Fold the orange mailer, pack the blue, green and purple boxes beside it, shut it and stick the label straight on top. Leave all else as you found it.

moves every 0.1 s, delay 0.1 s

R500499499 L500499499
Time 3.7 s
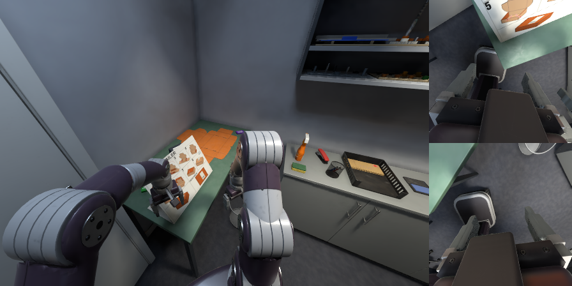C535 R527660354500600501586500551094e528546313 L455641334500600499586501550094e450549274 E470535

E510505
E534516
E568532
E600547
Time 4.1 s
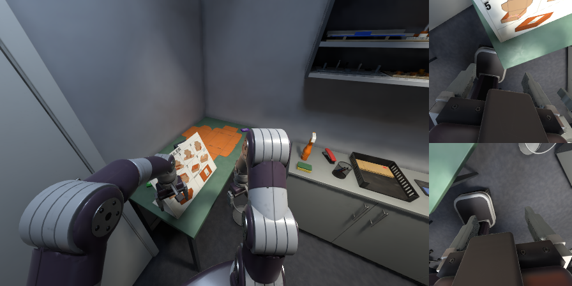C538 R541659351500600500591500541094e537545310 L467640339500600499591501541094e456548280 E476538

E620556
E622557
E605549
E572534
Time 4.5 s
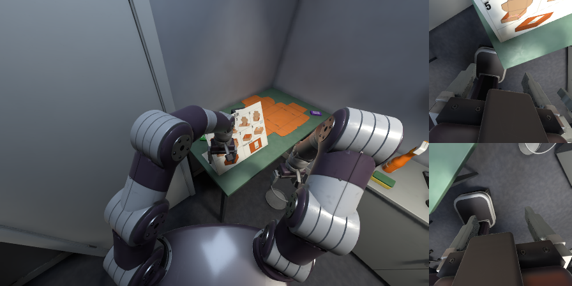C551 R595654322500600501600500494094e572540288 L524635346499600499600501493094e486543299 E504551

hold
hold
hold
hold
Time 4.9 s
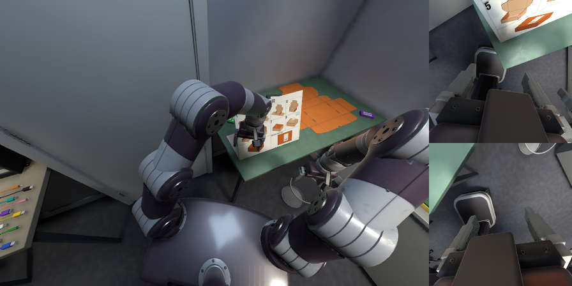C555 R606653310500600501598500480094e579539279 L539634343499600499598501480094e495542302 E512554

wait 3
B500500497
B500499489
B501498479
L499499499 B501496469
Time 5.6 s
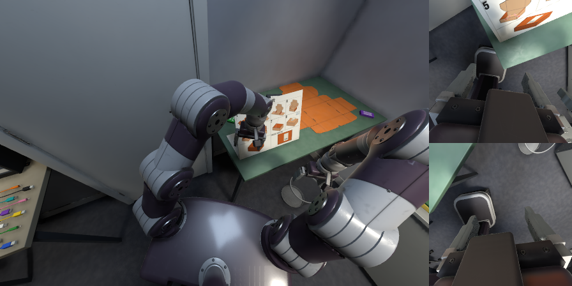C555 R606653310500600500598500480094e580539278 L539634343499600499598501480094e496542302 E512554

B501495459
B501494449
B501494442
B501493434
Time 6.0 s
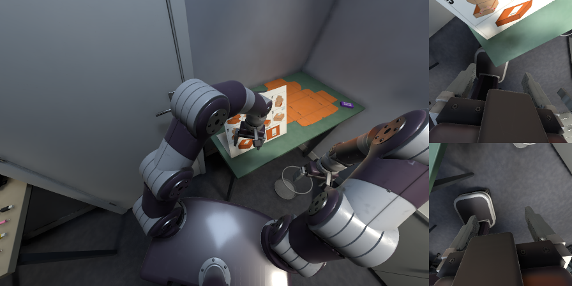C555 R606653310500600501598500480094e580539277 L539634343499600499598501480094e497542302 E512554

B501492428
B502491423
B502491420
B501491417
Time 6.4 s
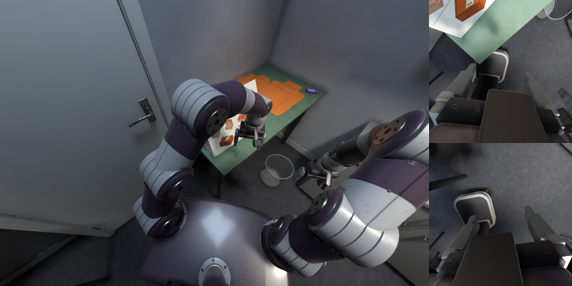C555 R606653310500600501598500480094e580539277 L539634343499600499598501480094e498542302 E512554

B501490415
B502490416
B502491418
B501491420
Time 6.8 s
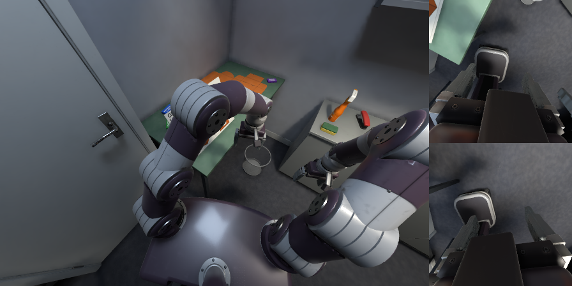C555 R606653310500600501598500480094e579539279 L539634343499600499598501480094e495542302 E512554

B501492423
B501492429
B501493436
B501494444
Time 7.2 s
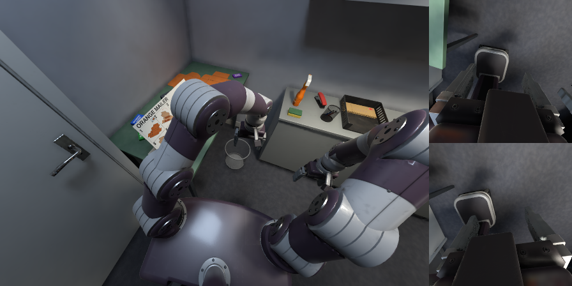C555 R606653310500600501598500480094e580539277 L539634343499600499598501480094e497542302 E512554

B501495453
B501496461
B501497471
B501498481
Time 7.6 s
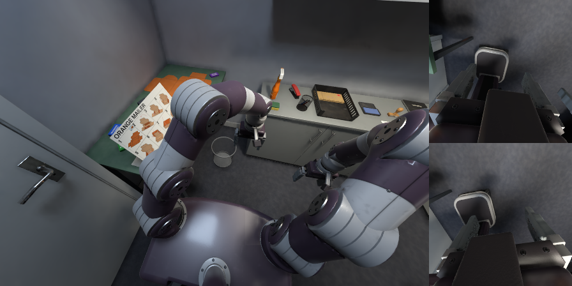C555 R606653310500600501598500480094e579539279 L539634343499600499598501480094e495542302 E512554

hold
hold
hold
hold
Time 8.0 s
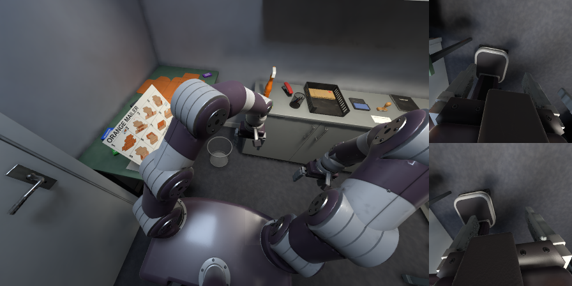C555 R606653310500600501598500480094e579539279 L539634343499600499598501480094e495542302 E512554

R499499499
hold
hold
hold
B504499500
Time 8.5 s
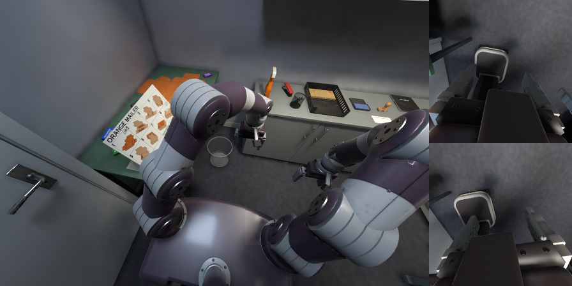C555 R606653310500600501598500480094e579539279 L539634343499600499598501480094e495542302 E512554

B511497500
B521494500
B530491499
B539488499
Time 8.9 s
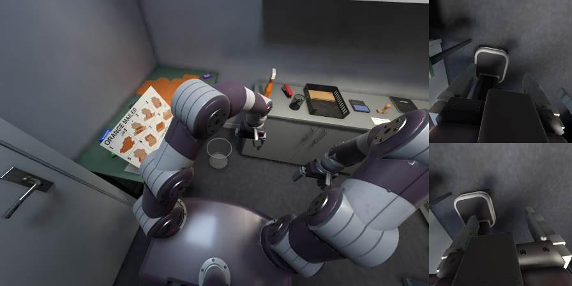C555 R607653310500600501598500480094e580539280 L539633344499600500598501480094e496542303 E512554

B547486499
B553484499
B558482499
B563481499
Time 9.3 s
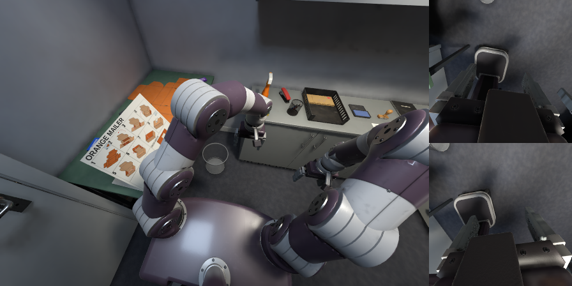C555 R606653310500600501598500480094e579539279 L539634344499600499598501480094e496542302 E512554

B566480499
B569479499
B570479500
B570480499
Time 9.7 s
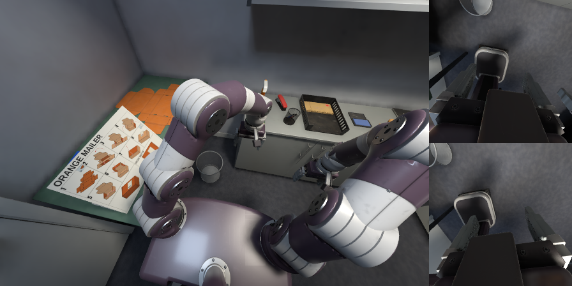C555 R606653310500600501598500480094e577539276 L539634343499600499598501480094e494542299 E512554

B567480499
B564481499
B559482500
B555484499
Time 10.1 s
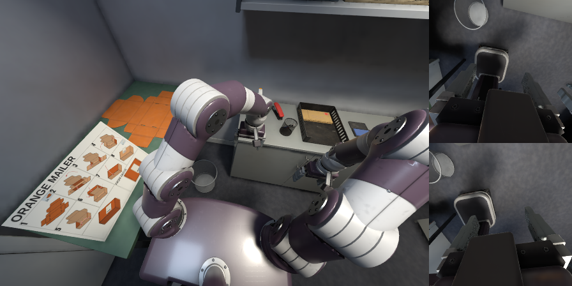C555 R606653309500600500598500480094e577539275 L539634343499600499598501480094e493542298 E512554

B549485499
B540488499
B532490500
B523493500
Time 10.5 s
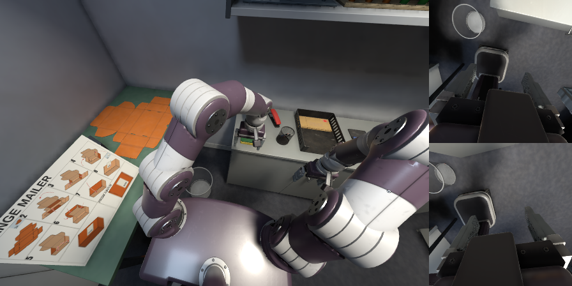C555 R606653309500600500598500480094e578539277 L538634343499600499598501480094e494542301 E512554

B514496500
hold
hold
hold
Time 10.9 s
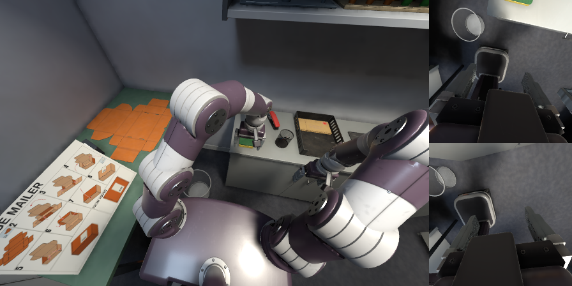C555 R606653309500600501598500480094e579539278 L539634343499600499598501480094e495542301 E512554

hold
hold
hold
hold
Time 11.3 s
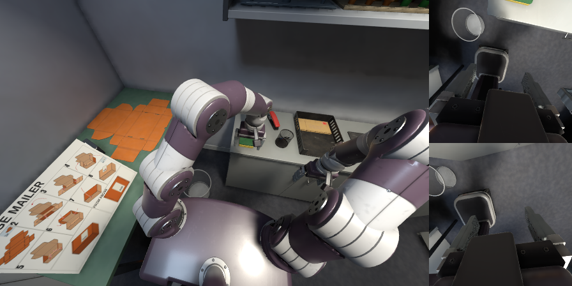C555 R606653310500600500598500480094e579539279 L539634343499600499598501480094e495542302 E512554

hold
L487508497500490500466
L475517496500480499500
L465524494501475499500
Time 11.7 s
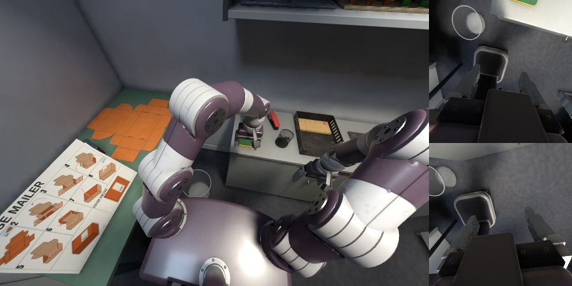C555 R606653310500600501598500480094e579539279 L534637343499600499600501493060e493541302 E512554

L461527493501475499500
L458529492501475499500
L458529492501475500500
L458529493501475500500
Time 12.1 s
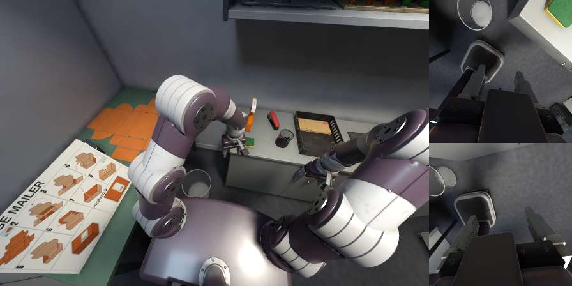C555 R606653310500600501598500480094e579539279 L518649340501600501596499529060e488540303 E512554

L458529493501476500500
L457529493501476499500
L458529492501475499500
L458529492501475500500
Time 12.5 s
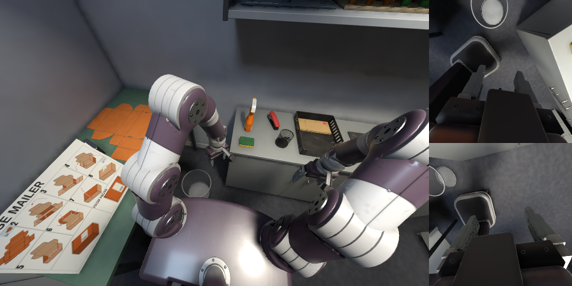C555 R606653310500600501598500480094e579539279 L503660337502600502582498557060e485542306 E512554

L458529493501476500500
L457529493501475500500
L457529493501475500500
L457530492501475500500
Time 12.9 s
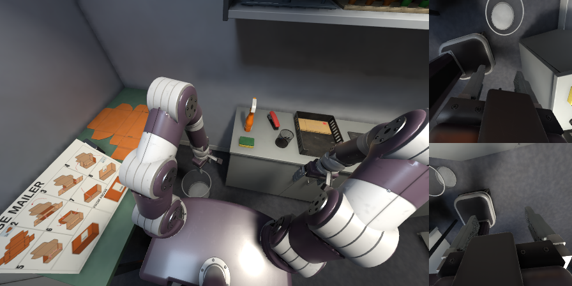C555 R606653310500600501598500480094e579539279 L486673334501600503556497583060e480547314 E512554

L457530492501476499500
L457529494501476499500
L458528494501475500500
L465523495501475500500
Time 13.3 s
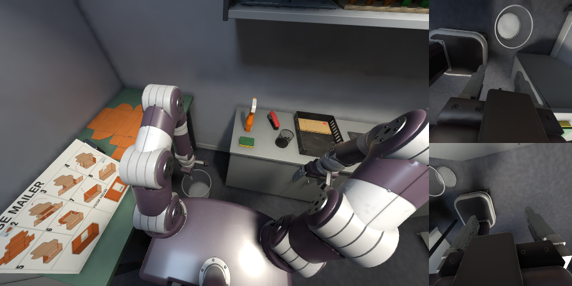C555 R606653310500600501598500480094e579539279 L467687331501600504519496598060e466560327 E512554

L475516496501477500500
L486509498501486501500
L495503499501495501500
hold
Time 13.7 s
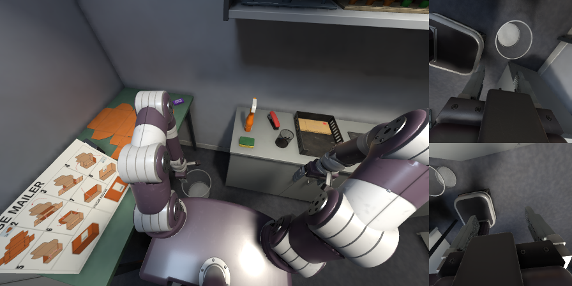C555 R606653310500600501598500480094e579539279 L460692330500600505498495600060e460564330 E512554

L500499500
hold
hold
R500500499 L500500499
R500502499e500503500 L500502499e501503502
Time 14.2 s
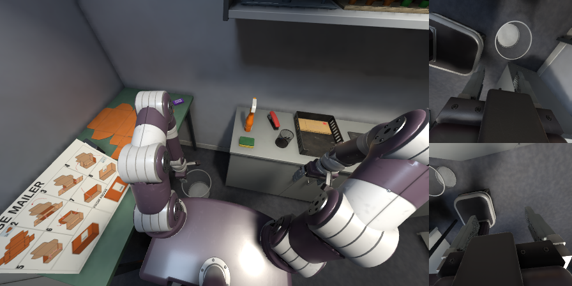C555 R606653310500600500598500480094e579539279 L460692330500600505498495600060e460564330 E512554

R500506499e500507500 L500506499e501506502
R499509499e500510500 L500509499e501510501
R499512499e500513500 L500512500e500513499
R499515499e499517500 L499515500e500516499
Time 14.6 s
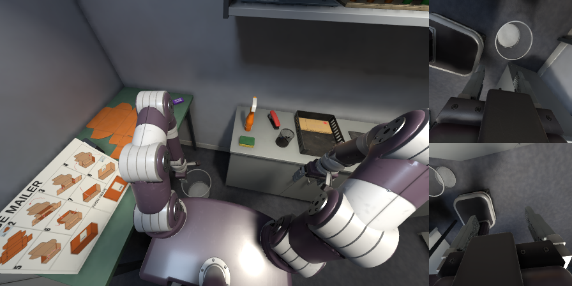C555 R606653310500600500598500480094e579539279 L460692330500600505498495600060e460565330 E512554

R500519499e500520500 L499519499e500520500
R500521499e501521501 L500522499e500522502
R500525499e503523503 L500525500e501526503
R500523499e502522502 L500523500e500524502
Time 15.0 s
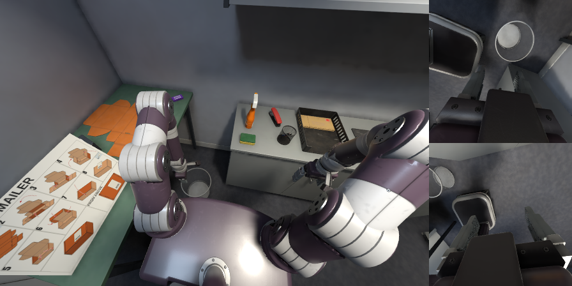C555 R606654310500600500598500480094e580541280 L460693330500600505498495600060e460567331 E512554

R500520499e500521500 L500520499e500521500
R499519499e500521500 L500520499e500521500
R499520499e500521501 L499520499e500521500
R500519500e500520500 L499519499e500520500
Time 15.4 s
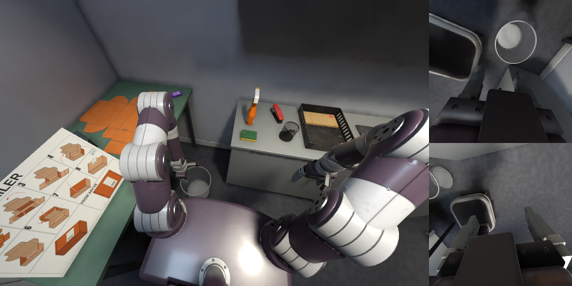C555 R606655310500600500598500480094e580541280 L460693330500600505498495600060e460567331 E512554

R500519500e500521500 L500519499e500520500
R500520499e500521500 L500521499e501521500
R499520499e500521500 L500520499e501521500
R499519499e500521500 L500519499e500520500
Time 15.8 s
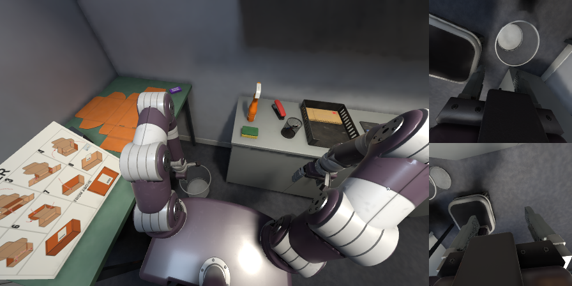C555 R606655310500600500598500480094e580541280 L460694330500600505498495600060e460567331 E512554

R500519500e500520500 L500519499e500519500
R500519499e500520500 L499519500e500520500
R500519499e500520500 L499519500e500520500
R499519499e500520500 L500520499e500520500
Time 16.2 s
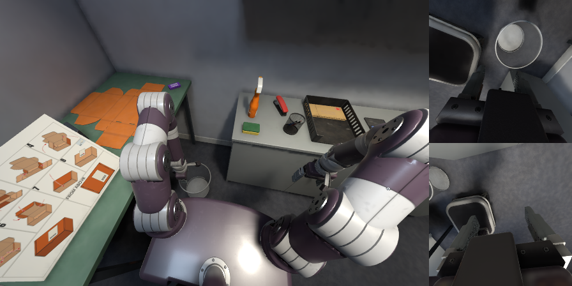C555 R606655310500600500598500480094e580540280 L460693330500600505498495600060e460566331 E512554

R500520499e500521500 L500520499e501521500
R500520500e500521500 L500520500e501520500
R500520500e500521500 L500520500e500520500
R499520499e500521500 L500520499e500521500
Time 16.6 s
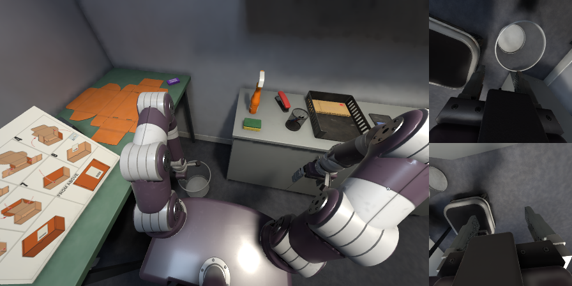C555 R606655310500600500598500480094e580541280 L460693330500600505498495600060e460567331 E512554

R499520499e500520500 L499520499e500520500
R500520499e500520500 L499520499e500521500
R500519499e500521500 L500520500e501520500
R500520499e500521500 L500520500e501520500
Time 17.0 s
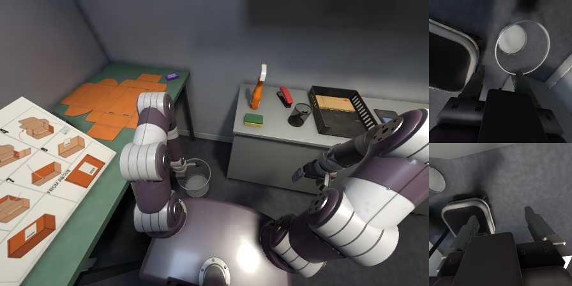C555 R606655310500600501598500480094e580540280 L460693330500600505498495600060e460566331 E512554

R500519499e500521500 L500519500e501520500
R500519500e500520500 L500519499e500520500
R500519500e500520500 L500519499e500520500
R499519499e500520500 L500519499e500520499
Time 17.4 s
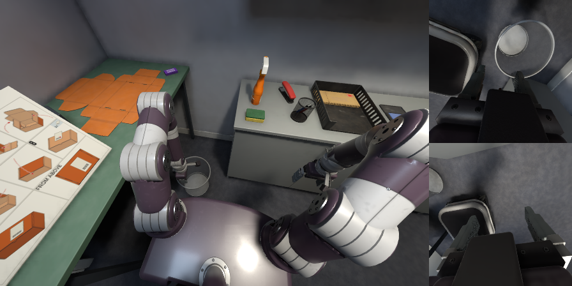C555 R607655310500600501598500480094e580541280 L460693330500600505498495600060e460567331 E512554

R499519499e500520500 L500519500e500519499
R500520499e500520500 L499520500e500521500
R500519500e500521500 L499520499e500520500
R500519500e500521500 L500520499e500520500
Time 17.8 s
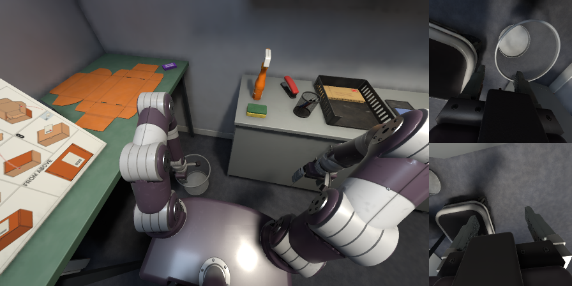C555 R606655310500600500598500480094e580541280 L460693330500600505498495600060e460567331 E512554

R500520499e500521500 L500520499e501521500
R500520499e500521500 L500520500e501520500
R499521499e500521500 L500521500e500521500
R499521500e500521501 L500521500e500521501
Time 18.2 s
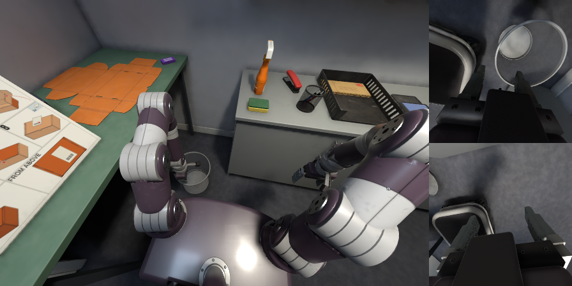C555 R607655310500600500598500480094e580540280 L460693330500600505498495600060e460566331 E512554

R500519500e500520500 L500519499e500520500
R500519500e500520500 L500519499e500519500
R500519499e500520500 L500519500e500520500
R499519499e500520500 L499519500e500519500
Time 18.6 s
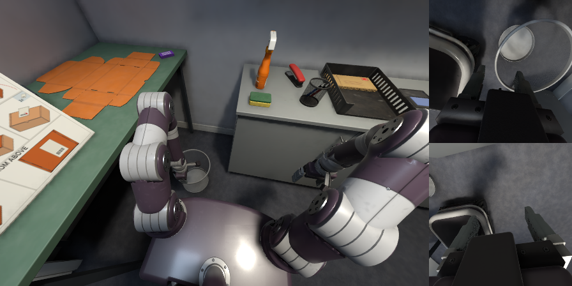C555 R606655310500600501598500480094e580541280 L460693330500600505498495600060e460567331 E512554

R500518499e500519500 L499518500e500519500
R500517499e499518499 L500517499e500518499
R500515500e498518498 L500515499e501516498
R500511500e497515497 L500512500e501512496
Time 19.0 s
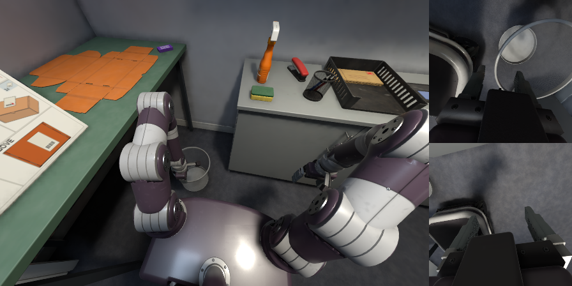C555 R606655310500600500598500480094e580541280 L460693330500600505498495600060e460566331 E512554

R500507499e498511498 L500508500e501509498
R499504499 L500504500e501505499
hold
hold
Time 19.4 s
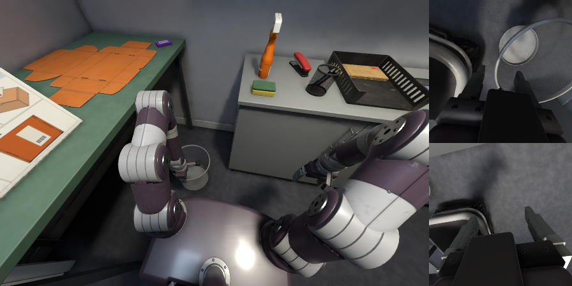C555 R606653310500600501598500480094e579539279 L460691330500600505498495600060e460564330 E512554

hold
hold
R500500499 L500508500500500500480
L500517499
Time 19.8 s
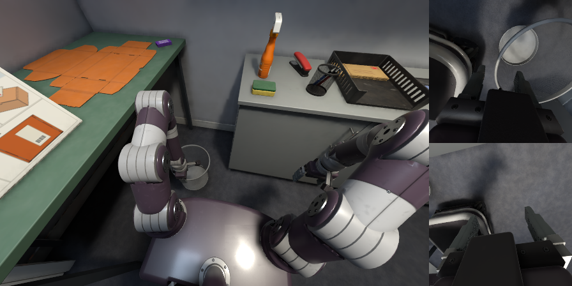C555 R606653310500600501598500480094e579539279 L460692330500600505498495600055e460565331 E512554

L500523499
L501526499
L501527499
L501528498
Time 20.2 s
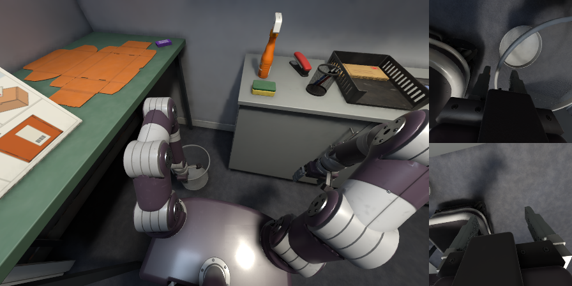C555 R606653310500600501598500480094e579539279 L461703330500600505498495600040e460576336 E512554

L500527499
L500527499
L501527499
L501527499
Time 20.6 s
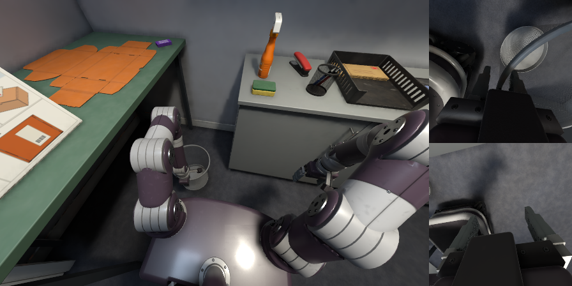C555 R606653310500600501598500480094e579539279 L461715329500600505498495600040e461589340 E512554

L501528499500499500500
L500526499
L500521499
R500500500 L500518499
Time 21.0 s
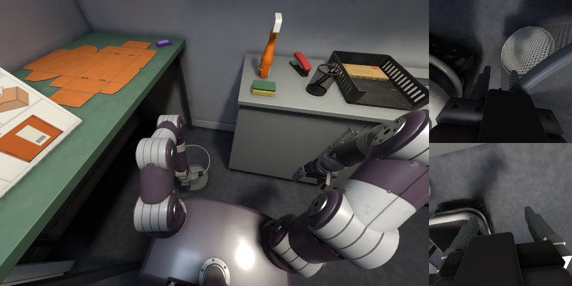C555 R606653310500600501598500480094e579539280 L461723330500600505497495600040e460598342 E512554

L500519499
R499499501 L500501500500500500500
hold
hold
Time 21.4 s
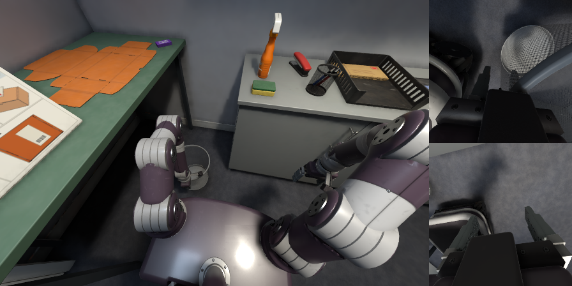C555 R606653310500600500598500480094e579539279 L461723329501600506497494600040e460597341 E512554

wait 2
L500501500
hold
L499500500
L499499500
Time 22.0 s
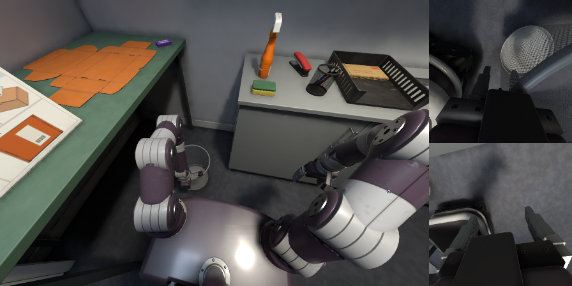C555 R606653310500600501598500480094e579539279 L461723329501600506497494600040e460597341 E512554

L499498500500500500490
L500494499
L500488499499500501500
L500489500
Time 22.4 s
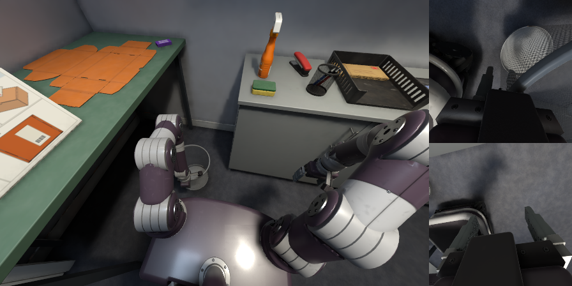C555 R606653310500600500598500480094e579539279 L461721329501600506497494600030e460596341 E512554

hold
hold
L500499499500500500470
hold
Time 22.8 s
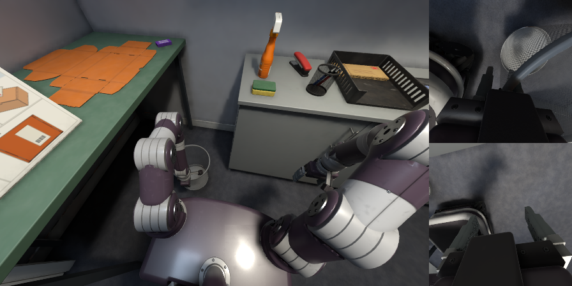C555 R606653310500600500598500480094e579539279 L461719329500600505497495600028e461593340 E512554

hold
hold
hold
L500500499499501500500
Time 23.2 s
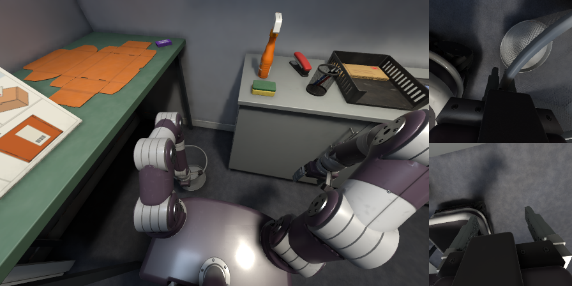C555 R606653310500600501598500480094e579539279 L461719329500600506497494600011e461593340 E512554

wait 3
L500498499
L500497499
L500496499
L500495499
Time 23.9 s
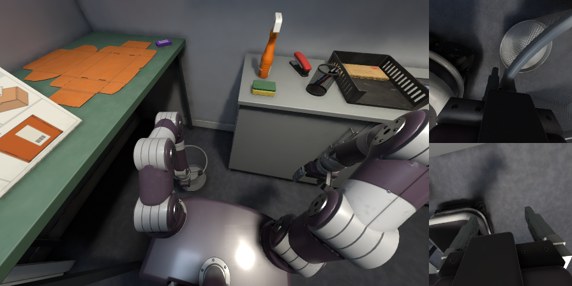C555 R606653310500600500598500480094e579539279 L461719329500600505497495600010e461593340 E512554

L500495499
L499494500
L499493500
L500492500
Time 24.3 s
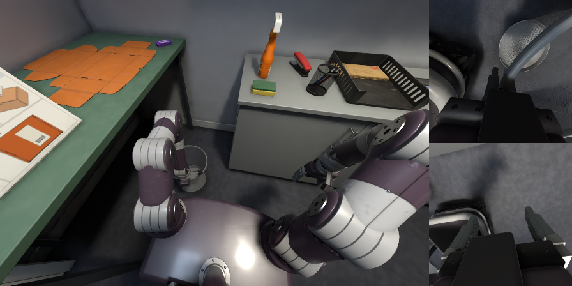C555 R606653310500600500598500480094e579539279 L461717329500600505498495600011e461590340 E512554

L500492500
L500492500
L500493500
L500493499
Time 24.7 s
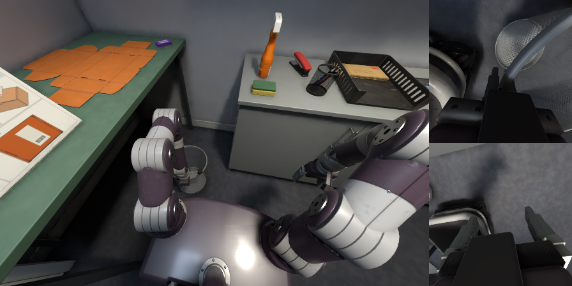C555 R606653310500600500598500480094e579539279 L461714329500600505498495600010e461588339 E512554

L500493500
L500492501
L500492502
L500492501
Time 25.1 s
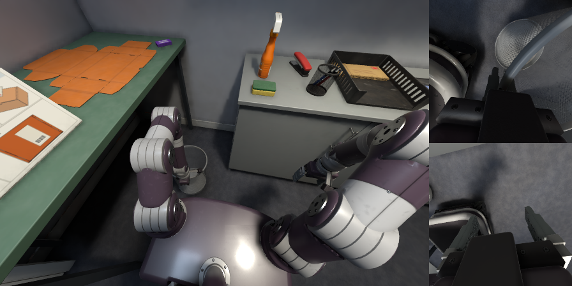C555 R606653310500600500598500480094e579539279 L461711329500600503498497600010e461585338 E512554

L500492500
L500492500503500500500
hold
hold
